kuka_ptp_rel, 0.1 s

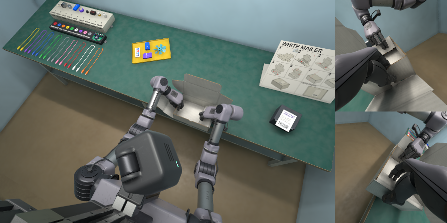R joints 36 -10 82 31 -110 -70, 559 -96 63, 0 0 -100, 3 100 0, 53, tips 15 13 124, 24 80 125, 5 82 126, -11 40 66, -27 38 59. L joints 45 -2 60 50 -107 -74, 577 107 46, -15 -20 -97, 4 98 -20, 0, tips 15 -37 124, 21 -51 126, 5 -51 127, -12 -42 58, -28 -40 51. Torso joints 470. Base. Camera 170 -110 1109, 31 23 -92, 39 -92 -10

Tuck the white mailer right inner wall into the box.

R: PTP_REL {A1 1.23, A2 -1.53, A3 -2.99, A4 -4.89, A5 -0.37, A6 -0.43}
R: GRIP(49.4)
R: SET_thumb({thumb_x 0.0, thumb_y 2.5, thumb_z 0.0})
L: PTP_REL {A1 0.05, A2 0.05, A3 -0.05, A4 0.01, A5 -0.02, A6 -0.03}
